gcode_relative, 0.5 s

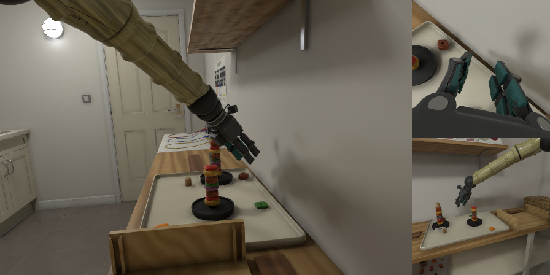R 956 0 146, 62 20 -76, 31 -95 0, 44. Camera 656 -751 343, 22 96 -17, 97 -24 -5

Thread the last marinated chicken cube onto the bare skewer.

G91 G1 X29.1 Y82.2 Z-35.9 A-1.0 B2.3 C18.8 S43.7
